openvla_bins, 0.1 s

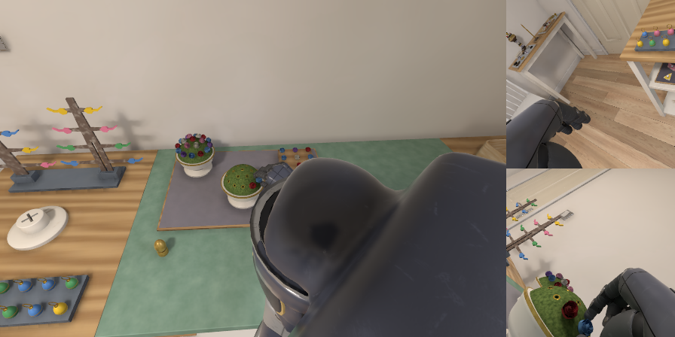R 20 33 724, -52 -3 85, -58 -71 -39, 8, tips 15 30 124, 15 63 125, 6 44 71, -10 41 63, -21 40 57. L -559 437 35, 0 73 68, 87 34 -36, 96, tips 15 12 123, 21 -106 124, 4 -106 125, -13 -107 122, -28 -104 102. Base. Head -60 43. Camera 638, 0 -73 -68

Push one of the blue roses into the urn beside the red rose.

128 128 128 128 128 128 33 128 128 128 128 128 128 128 128 128 128 128 128 128 128 128 128 128 128 128 128 128 255 128 128 128 128 128 128 128 128 128 128 128 128 128 128 128 128 128 128 128 128
